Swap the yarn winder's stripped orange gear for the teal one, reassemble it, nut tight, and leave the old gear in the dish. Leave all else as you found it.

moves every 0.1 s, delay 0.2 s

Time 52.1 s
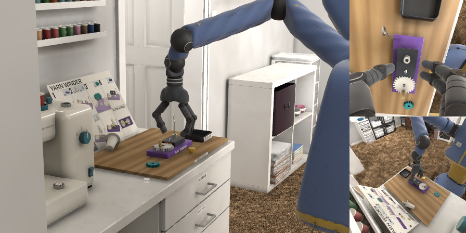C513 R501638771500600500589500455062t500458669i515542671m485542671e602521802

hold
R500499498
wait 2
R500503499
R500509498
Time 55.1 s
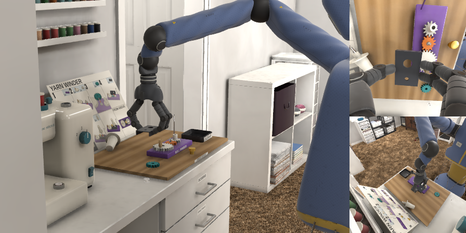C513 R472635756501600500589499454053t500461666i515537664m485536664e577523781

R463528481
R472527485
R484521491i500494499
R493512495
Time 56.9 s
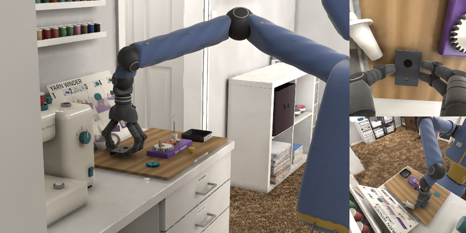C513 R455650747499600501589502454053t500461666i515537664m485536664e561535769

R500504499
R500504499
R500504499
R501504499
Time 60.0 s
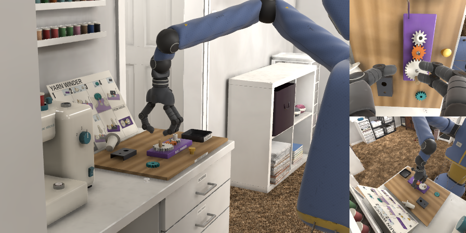C513 R492639764499600501587502451048t500463662i515533660m485533660e595523798

R509506502
hold
hold
hold
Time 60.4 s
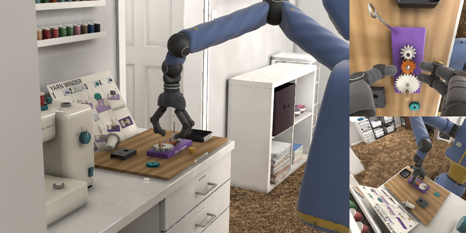C513 R498643767499600500587501450047t500465659i515534660m485534660e598525802

hold
hold
R500499499
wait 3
R500499500500500499500
R500501500
R500503500
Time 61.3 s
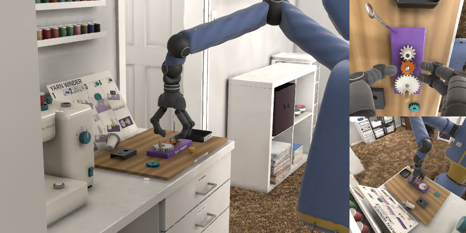C513 R498643767500600500587500450047t500465659i515534660m485534660e598525802

R500504499
R500503499
R500504498
R500504498
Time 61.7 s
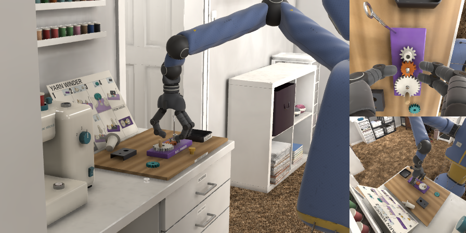C513 R498644768501600500587500450047t500465659i515534660m485534660e597526802

R500504498
R500504499
R501504499
R501504499
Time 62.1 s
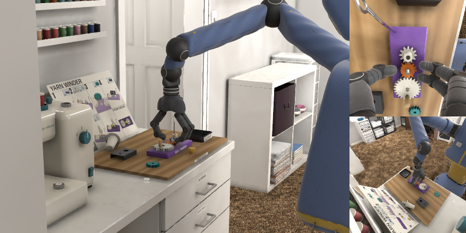C513 R498646767501600500587500450047t500464659i515534660m485534660e597527802

R500503499
R500503499
R500503498
R500504498
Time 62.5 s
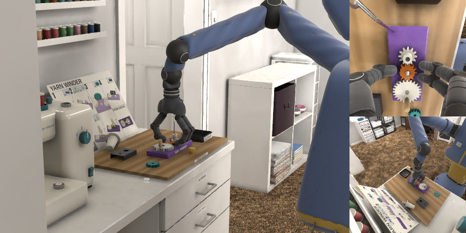C513 R498649768501600500587500450047t500464659i515534660m485534660e596528803

R500503499
R500499499
Ri500500501m500500501
hold
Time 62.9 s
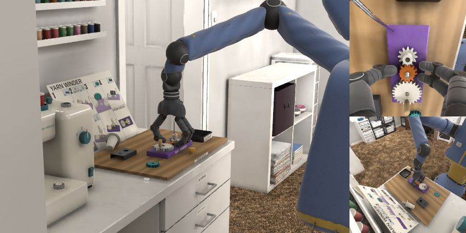C513 R498650767501600500587499450047t500465658i515534660m485534660e596529803

hold
R500499499
hold
Rt500502500i500497500m500497500
R500499499500501501500t500511500i500488500m500488500
Ri500488500m500488500
Rt500508500i500492500m500492500
Rt500500499i500501499m500501499
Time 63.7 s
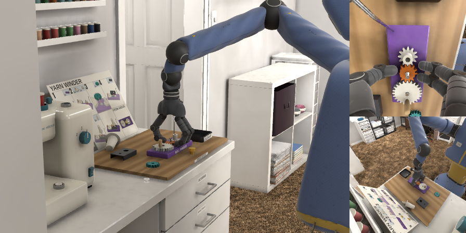C513 R498650767500600500586500449035t500471658i515528660m485528660e597529803

Rt500501499i500501499m500500499
Rt500502498
Rt500503499i500498500m500497499
Rt500503499
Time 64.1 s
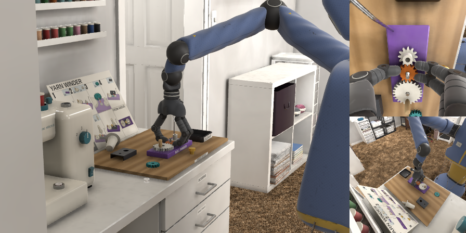C513 R498650767500600500586500449030t500473658i515525659m485526660e597529803

Rm500496499
hold
Ri500498499
hold
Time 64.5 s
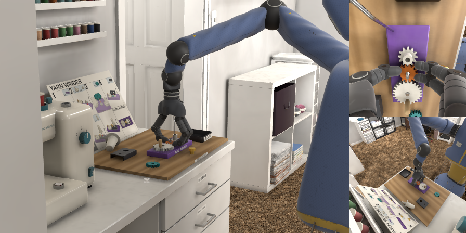C513 R498650767500600500586500449028t500474658i515524660m485525660e597529803

hold
hold
hold
R500496499
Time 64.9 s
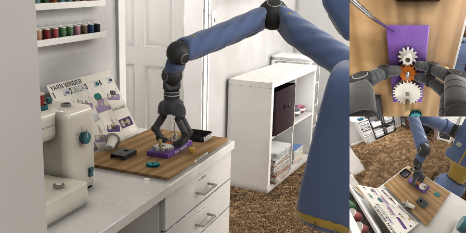C513 R498650767500600500586500449028t500474658i515524659m485525660e597529803

R500493499
R500487499
R501483499
R501480499501500500500
R504481500501499500500
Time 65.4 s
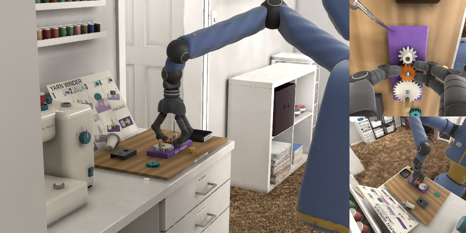C513 R498646767500600500586500450028t500474658i515524659m485525660e598527803

R512485503503495501500
R523487508505490503500
R536488514509484505500e538481511
R545490520511479506500e548480514
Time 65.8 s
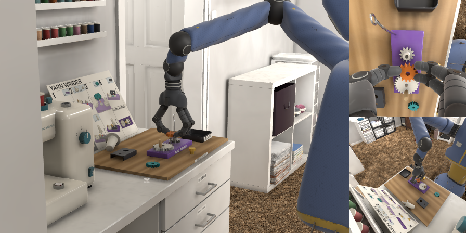C513 R501640769498600503589503454028t500474658i515524659m485525660e604522804

R546493525513477505500e550483515
R541496532514477504500e548489515
R533500540515477503500e544495514
R525503544516477503500e539500513
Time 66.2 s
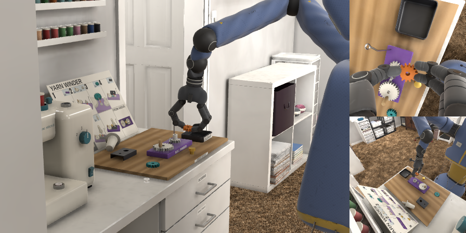C513 R519637779487598517597516484028t500474658i515524659m485525660e625514810

R511507544517477502500e525504511
R497509541517478501500e510510510
R485513534516482500500e498524515
R481514526514486500500e492530515
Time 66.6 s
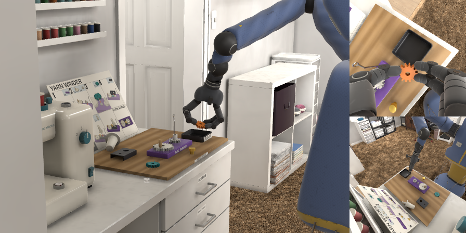C513 R526639798474591531596520521028t500474658i515524659m485525660e636515815

R484512516509491500500e491522510
R491507506505496501500e494510504
R496502500502499501500
hold
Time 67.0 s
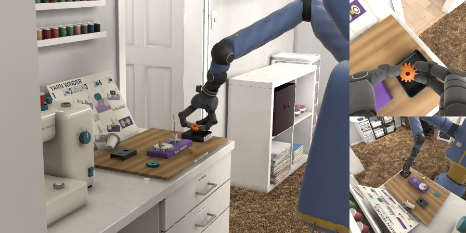C513 R519644809468586540590515541028t500474658i515524659m485525660e633522818

hold
hold
hold
hold
hold
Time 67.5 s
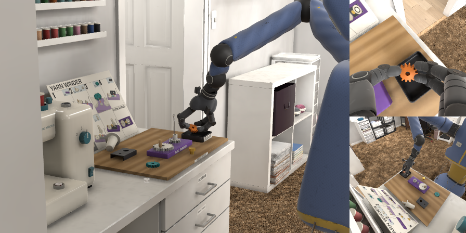C513 R519645809467585540590515541028t500474658i515524659m485525660e633523818

R499498498
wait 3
R499499499
R497499499501502500500
R495499498501503500500
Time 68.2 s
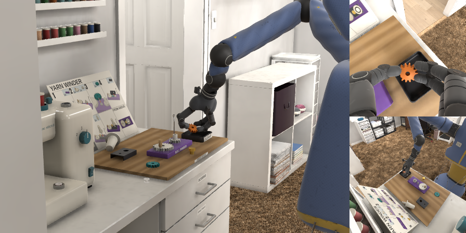C513 R518645808467585540590515541028t500474658i515524659m485525660e632523818

R495500497
R497502498500501500500
R500504499
R501504499
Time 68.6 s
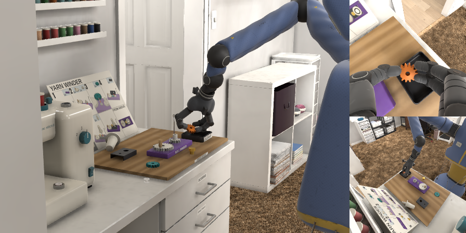C513 R517645808468585542591515539028t500474658i515524659m485525660e629523817

R501504498
R501503498
R501504499
R500504499
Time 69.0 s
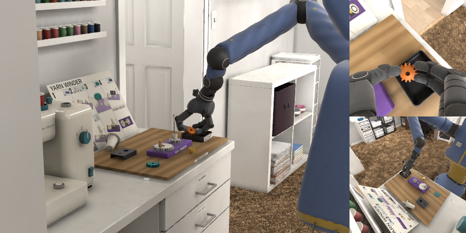C513 R517648808468585542591515538028t500474658i515524659m485525660e628524818

R500504499
R500504498
R500504499
R500504499
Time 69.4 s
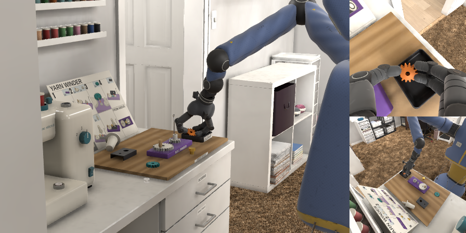C513 R517650808468585542591515538028t500474658i515524659m485525660e628526818

R500502499
R500498499
R500498499
hold
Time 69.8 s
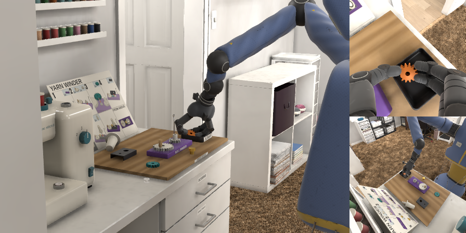C513 R517651808468585542591515539028t500474658i515524659m485525659e628526819

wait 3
Rt500502500i500499500m500497499
Rt500501500i500499500m500499500
Rt500499500i500501500m500501500
R500498498t500497500i500503500m500503500
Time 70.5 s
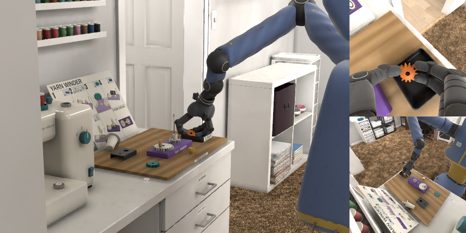C513 R517651808468585542591515538028t500474658i515524659m485525660e628526818

R501495496500501500500t500496500i500504500m500504500
R503489494499501500500t500494500i500507500m500506500
R507479488498502500500
R511470482497503500500i500503500m500502500
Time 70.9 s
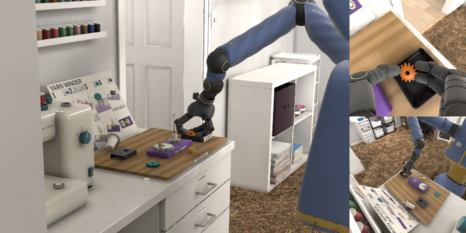C513 R517650808469585542591515538034t500471658i515527660m485528660e628525818

R509465473494505499500t500496500i500504500m500503500
R504467466492506499500e501481489
R494476458491508498500e485484485
R485487451491508497500t500499501e471490483
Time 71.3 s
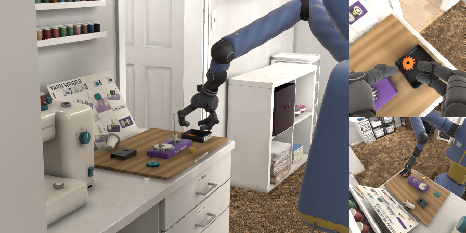C513 R521638799471588538593517532044t500466658i515532660m485533660e631518815

R478494447491508497500e462497482
R475497446491508497500e459499481
R475498445491509498500e459502480
R475499445491509498500e460504480
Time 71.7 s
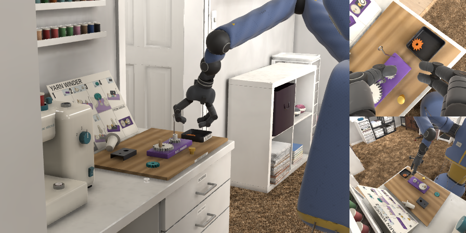C513 R515633779478593530597517519048t500464659i515534660m485534660e617514806

R475499445491508497500e460506480
R475498445491508497500e462497472
R475498445492508497500e464491466
R475498445492509497500e465497469
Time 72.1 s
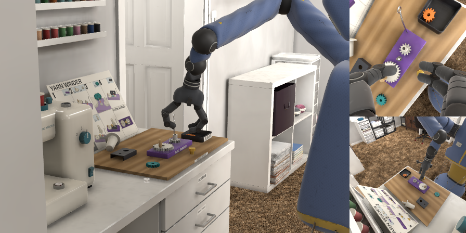C513 R505633756485597520599515504048t500464659i515534660m485534660e601513795

R475499446492509497500e464507475
R475502450492508496500e465514479
R473510457492508496500e464521482
R472519466492509496500e465527486
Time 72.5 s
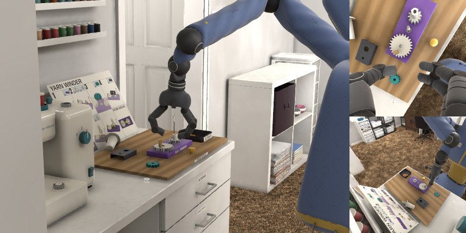C513 R496634733492599512599509490048t500464659i515534660m485534660e586514782

R474527479493508497500
R478529489495506498500
R486523496497503499500
R493513498499502500500
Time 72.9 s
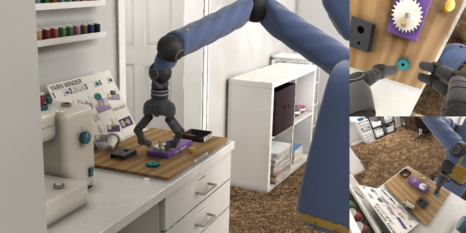C513 R485642721499600502598501478048t500464659i515534660m485534660e573525777

R498505499
hold
hold
hold
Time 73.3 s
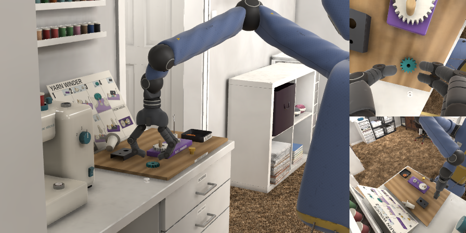C513 R482648720500600500597500475048t500464659i515534660m485534660e571528777

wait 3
R501499498
R501500497
R502501496
R501503497
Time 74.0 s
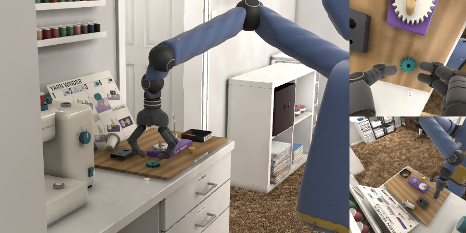C513 R482648720500600500597500475048t500464659i515534660m485534660e571528777

R500504498
R500504499
R500504499
R500504500
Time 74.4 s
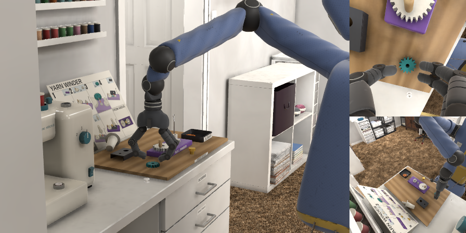C513 R482650719500600500597500475048t500464659i515534660m485534660e570529777

R500505499
R500505499
R500505499
R500504499
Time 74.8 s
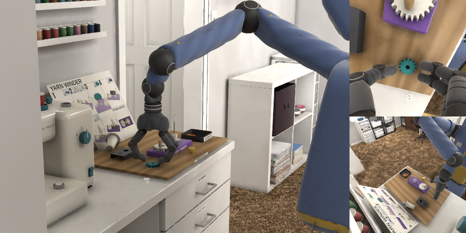C513 R483652720500600500597500475048t500464659i515534660m485534660e569531777

R500504499
R500504498
R500505498
R501505499
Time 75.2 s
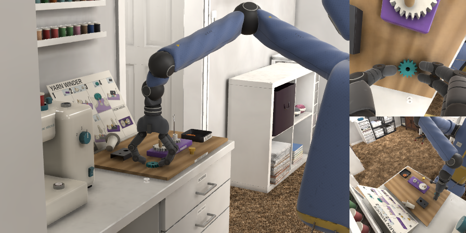C513 R482654720500600500597500475048t500464659i515534660m485534660e569532778

R501503499
R500499499i500500501
hold
Rm500501501
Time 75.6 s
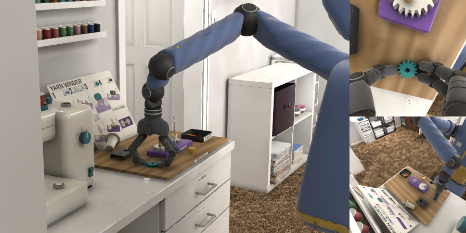C513 R482655720500600500597500475047t500464659i515534660m485534660e569533778

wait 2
Ri500501501
Rt500507500i500493501m500493501
R500499499499500500500t500500501i500499500m500500501
Rt500501499i500498499m500499499
Rt500503499i500496499m500497499
Rt500505498i500496499
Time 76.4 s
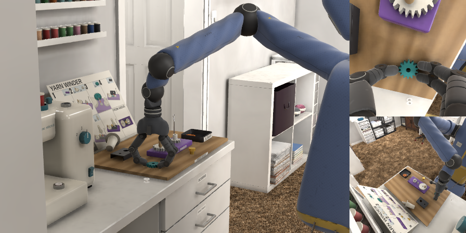C513 R482655720500600499597500475043t500466659i515531660m485532660e569533778

Rt500504499
hold
Rm500498499
hold
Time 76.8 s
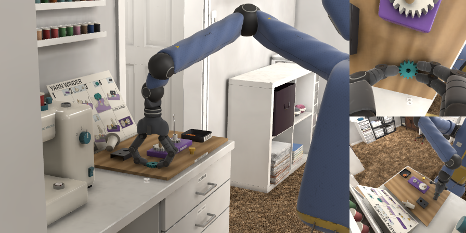C513 R482655720500600499597500475038t500469658i515529660m485529660e569533778

hold
Ri500497500m500498500
hold
Rt500503499
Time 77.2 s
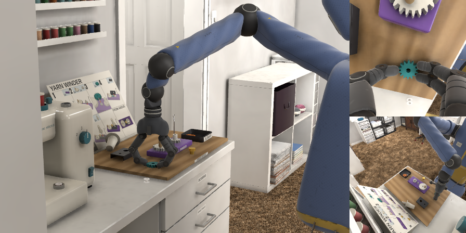C513 R482655720500600499597500475038t500469658i515529660m485529660e569533778

hold
hold
R501497499
R503494501
R508486505i500497499m500497499
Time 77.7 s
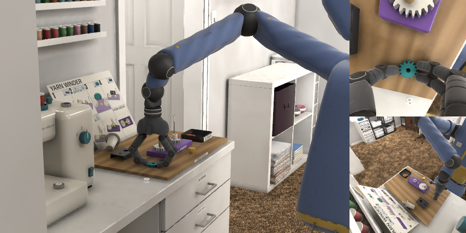C513 R483655720500600499597500475037t500469658i515529660m485529660e569533778

R513478511
R520472519
R525469526500501499500
R525471534
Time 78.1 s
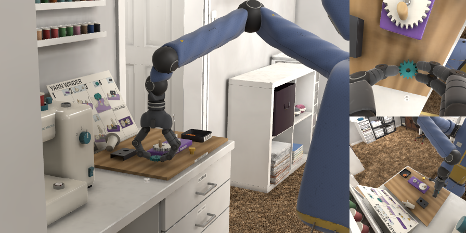C513 R488647725500600499597500475037t500469658i515528660m485529660e576528783

R523475540e533485521
R519481546e532488520
R514486549501501499500e528493519
R508495550e521500518
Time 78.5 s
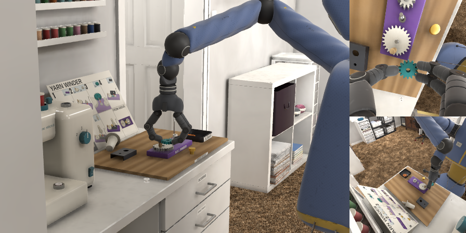C513 R497637741500600499597500475037t500469658i515528660m485529660e590521793

R502503547e514505515
R498509539e507509511
R495511529501501500500e501510507
R496510516
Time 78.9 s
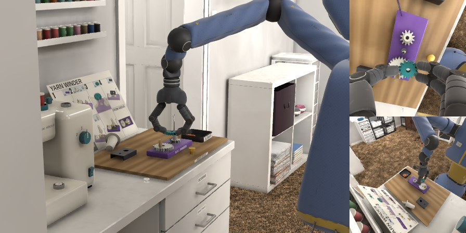C513 R498637761501600499596499474037t500469658i515528660m485529660e597522799

R498506507
R500502501
hold
hold
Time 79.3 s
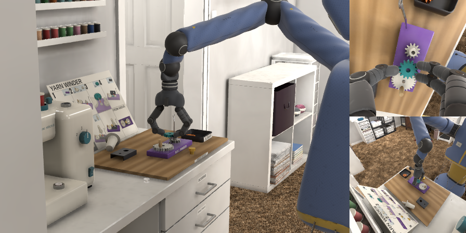C513 R497641766501600500596499473037t500469658i515528660m485529660e597524801

hold
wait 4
R501499498
R501501498
R501503499
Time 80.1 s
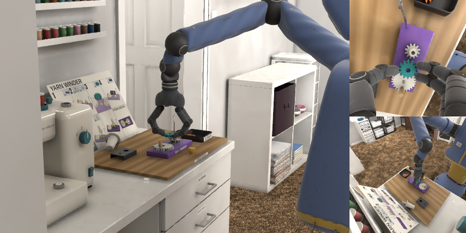C513 R497641766500600500596500473037t500469658i515528660m485529660e597524800

R500504499
R500505499
R500505499
R500505499
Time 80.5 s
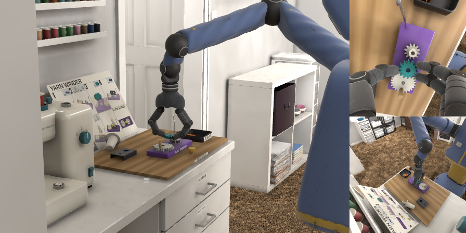C513 R497643766500600500596500473037t500469658i515528660m485529660e597525801

R500504499
R500505498
R500505498
R500504499
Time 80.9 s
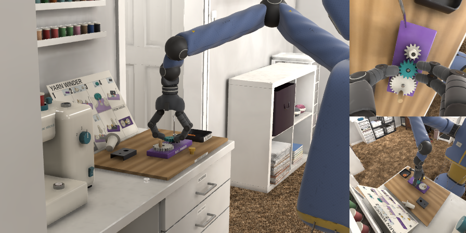C513 R497645766500600500596500473037t500469658i515528660m485529660e596527801

R500504499
R500504499
R500504499
R500504499
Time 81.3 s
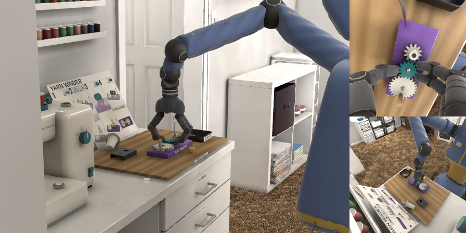C513 R497648766501600500596499473037t500469658i515528660m485529660e595528802

R500504498
hold
hold
R500499499
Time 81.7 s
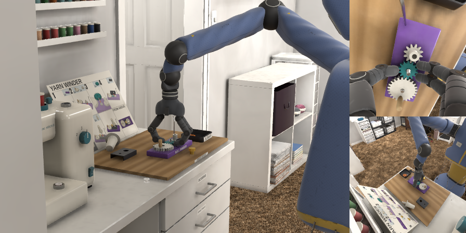C513 R497649766500600500596500473037t500469658i515528660m485529660e595529802

hold
hold
hold
R500499499
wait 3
Rt500503500i500497499
R500500499t500501500i500498499m500499500
R500501498500501500500t500499500i500501500m500501500
Rt500498500i500502500m500502500
R500500499t500497500i500503500m500503500
R500496499t500496500i500504500m500504500
R499490498
